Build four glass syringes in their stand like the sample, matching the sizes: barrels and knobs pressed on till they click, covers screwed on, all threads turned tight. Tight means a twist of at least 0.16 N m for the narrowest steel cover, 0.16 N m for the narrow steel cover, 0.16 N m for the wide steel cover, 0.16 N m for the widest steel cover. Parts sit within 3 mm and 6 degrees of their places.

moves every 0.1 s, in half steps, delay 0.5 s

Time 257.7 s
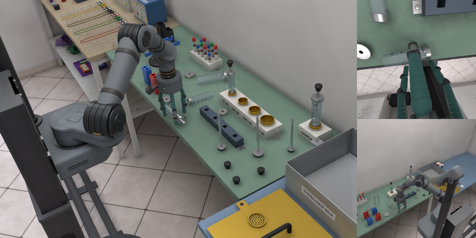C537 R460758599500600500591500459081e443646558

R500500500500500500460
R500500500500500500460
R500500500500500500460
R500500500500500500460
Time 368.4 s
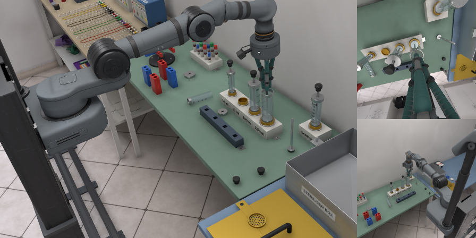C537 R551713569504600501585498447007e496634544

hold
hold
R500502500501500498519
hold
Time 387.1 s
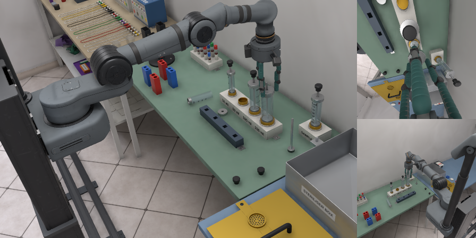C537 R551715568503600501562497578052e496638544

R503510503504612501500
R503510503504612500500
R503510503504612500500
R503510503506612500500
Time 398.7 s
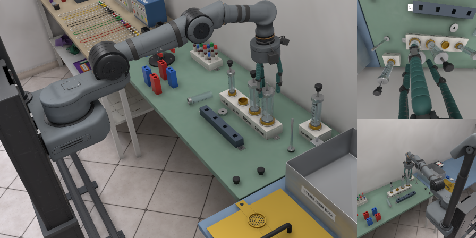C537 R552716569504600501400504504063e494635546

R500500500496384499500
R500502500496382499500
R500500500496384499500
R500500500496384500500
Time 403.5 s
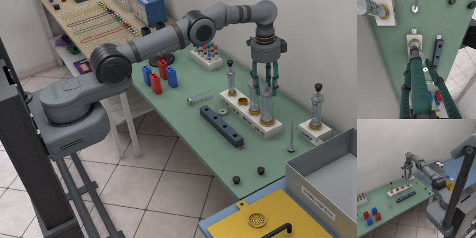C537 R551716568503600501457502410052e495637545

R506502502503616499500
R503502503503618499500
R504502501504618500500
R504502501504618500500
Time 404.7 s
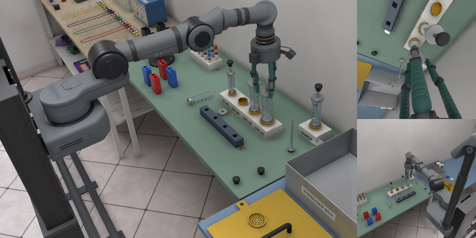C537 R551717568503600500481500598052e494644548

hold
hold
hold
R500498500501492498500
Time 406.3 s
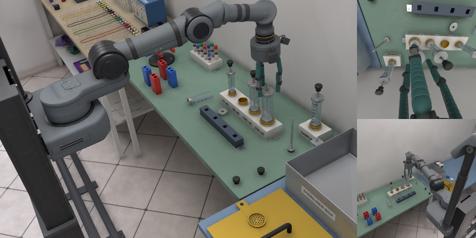C537 R552715569504600501402503518063e494636547

R500498500498386499500
R500500500498386499500
R501502498496386499500
R499500502496396500500
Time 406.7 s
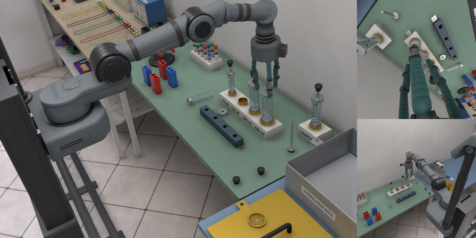C537 R552715568503600501422504438063e495635545

R499500502498434499500
R499502502500476500500
hold
hold
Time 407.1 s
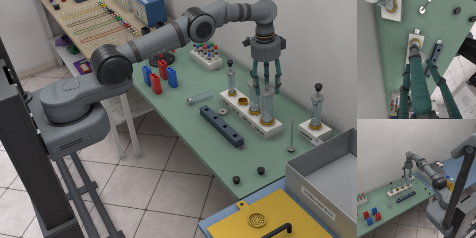C537 R552715568504600502496502400063e495634543

R500500500500502500460
R500500500500500500460
R500498500500500500460
R500500500500500500460
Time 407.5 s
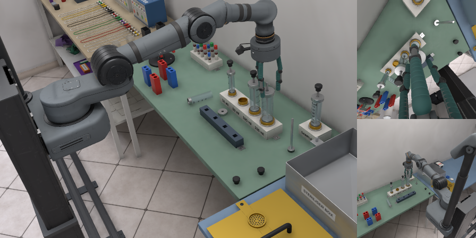C537 R552715569504600502546500411063e496635543

R500500500500500500490
R500500500500500500490
R500500500500500500490
hold
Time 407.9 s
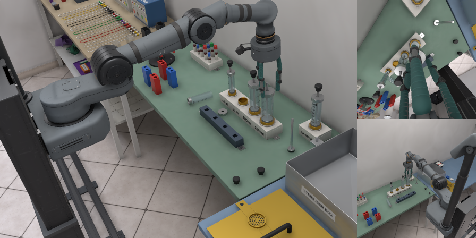C537 R552715569504600502545500411055e496636543

hold
R499504502
R499508502500508500500
R501516503502548501500
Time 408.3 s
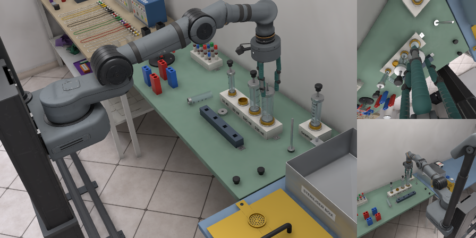C537 R552715568504600502545500411051e496636543

R505524504504590501500
R507534505504610500500
R509540506504614500500
R509542506506616500500e503512499
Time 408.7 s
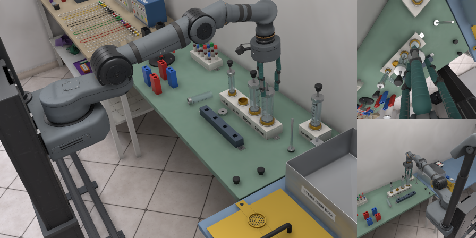C537 R552715568504600502543500410050e496635543

R509542504508616501500
R511540504506616500500
R509540504504616501500
R509540504504616501500
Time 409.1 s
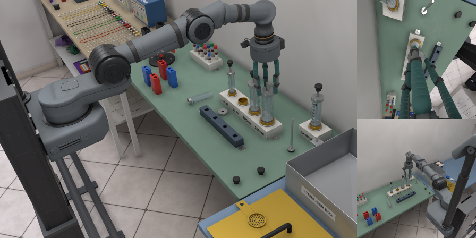C537 R551715568505600501481502402050e495636544

R509540504506618500500
R509540504508618501500
R509540506508618501500
R509540506508618501500
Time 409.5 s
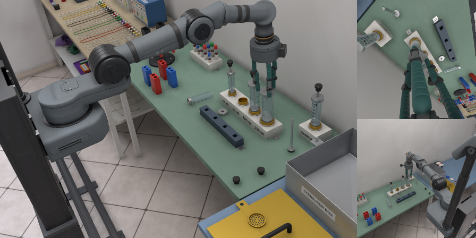C537 R551716569505600502413505450050e495637545

R509540506510618502500
R509540506510618502500
R509540506508612501500
R509540504504570500500
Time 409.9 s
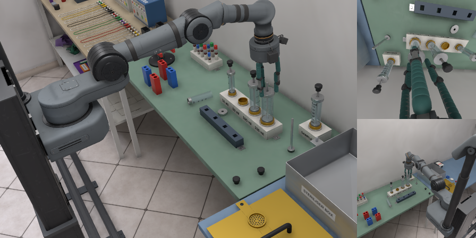C537 R551716568505600500410504543050e494638547

R509540506501526498500
hold
hold
R509540504501500498500
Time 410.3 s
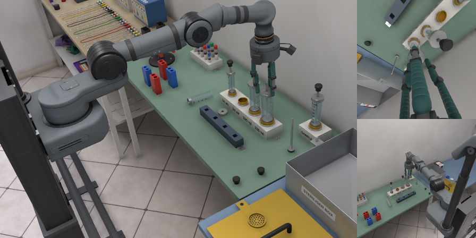C537 R551716568504600502473499596050e494641547

R507540503501498496500
R506530502501496498500
R501520503
R502512501
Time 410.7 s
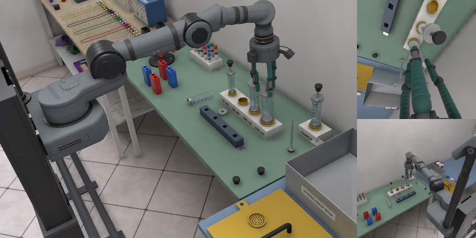C537 R551716569505600502484499599050e494641548

R500508500500498500500
R500506500
hold
hold
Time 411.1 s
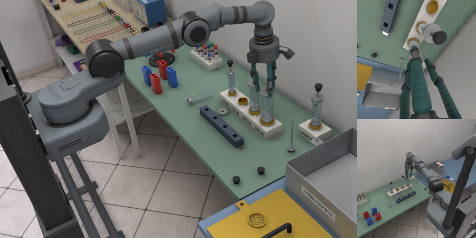C537 R551716569505600503482498598050e493640548

R502506501500500500510
hold
hold
R500506500
hold
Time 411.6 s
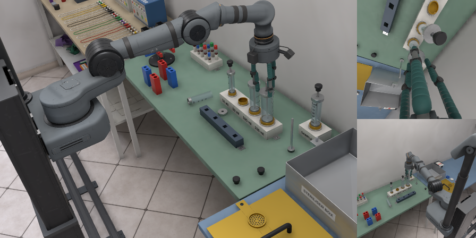C537 R551716569505600503481498598050e492639549

hold
R500494500499500502500
R500482500
R501478498499500502500
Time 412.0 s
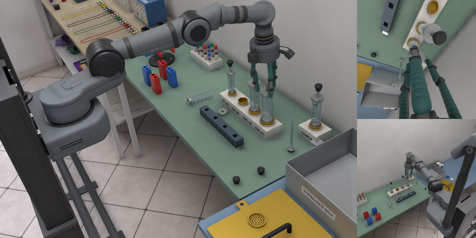C537 R552716569505600503481498598061e492639549

hold
hold
hold
hold
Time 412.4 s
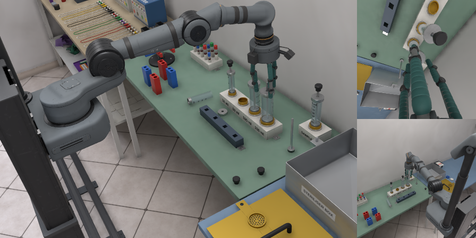C537 R551715569504600502481499598060e493639548

hold
R500500500500500500460
R500500500500500500460
R500500500500500500460
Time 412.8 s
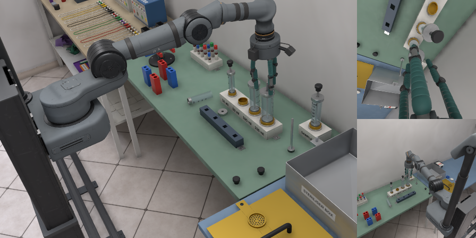C537 R551713569504600502481499598060e493638548

R500500500500500500460
R500500500500500500466
hold
hold
hold
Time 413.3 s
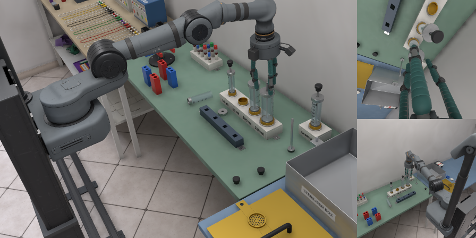C537 R551713569504600502481499598056e493638548

hold
hold
R500502500
R500504500
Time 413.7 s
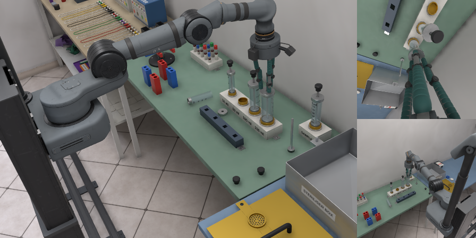C537 R551713569504600502481499598023e493638548

R500506500
R502508501
R502512501
R502516501
R502522501
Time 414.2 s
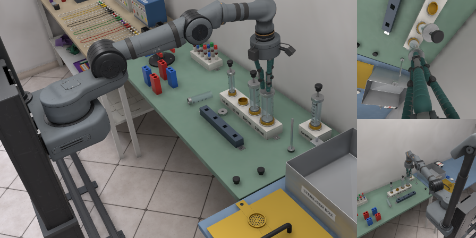C537 R551713569504600502481499598015e493638548

R502530501
R504534501
hold
R502526501
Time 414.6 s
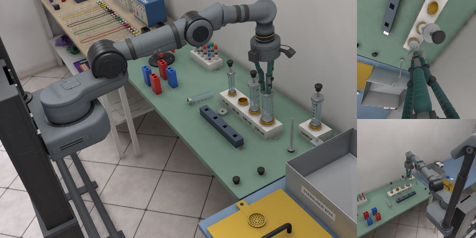C537 R552715569504600502481499598015e493639548

R502510501
R500496500497500501500
R500486500
R500484500
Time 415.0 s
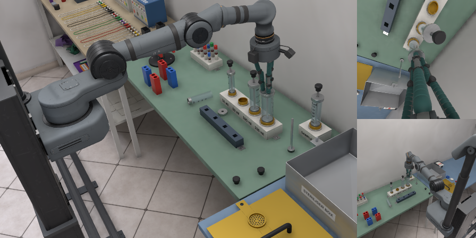C537 R552715569504600503481498598015e494641547

R500490500
hold
hold
hold
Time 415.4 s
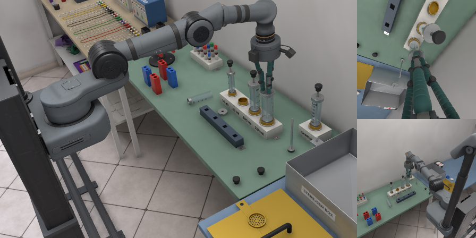C537 R552714569503600501481499598015e494640547

R500464500501500498540
R494432504501500498540
R471426525500500500540
R443444553499500502540
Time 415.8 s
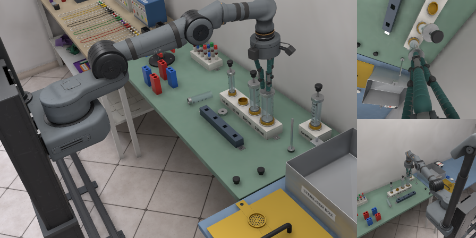C537 R552713569503600501481499598015e494638547

R423478577499500502540
R413510586497496501532
R416528579497478501500
R429530567497456501500
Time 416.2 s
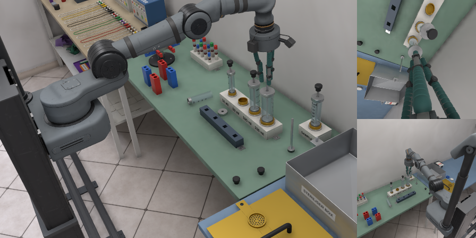C537 R551703569505600502482499598026e493633548

R449526549497442501500
R465520536497434501500
R470518527497432501500
R470518527498432499500
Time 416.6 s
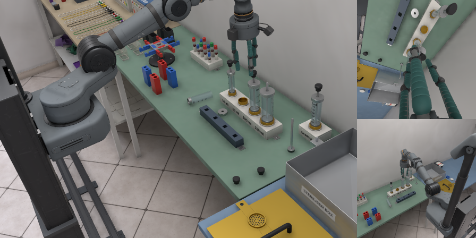C537 R534700585504600502478499598062e479622559

R472518528498432499500
R472518528499432502500
R472518528499432502500
R475518527498432499500
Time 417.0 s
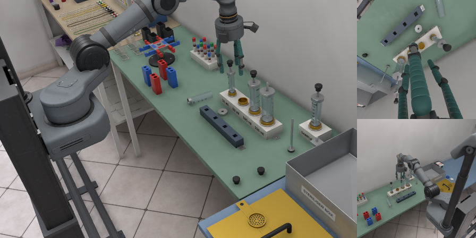C537 R523706595503600501438501579071e470619567

R472520528498432499500
R470520527500432500500
R473520526499432502500
R475520525497432501500
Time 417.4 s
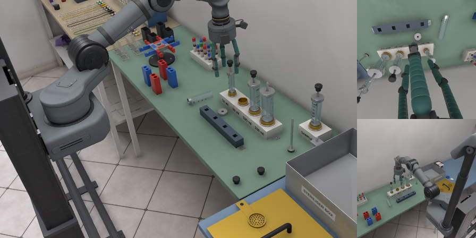C537 R516710601502600501405502532071e466618572

R475522525498432499500
R473522526500432500500
R470522527500432500500
R473522526499432502500
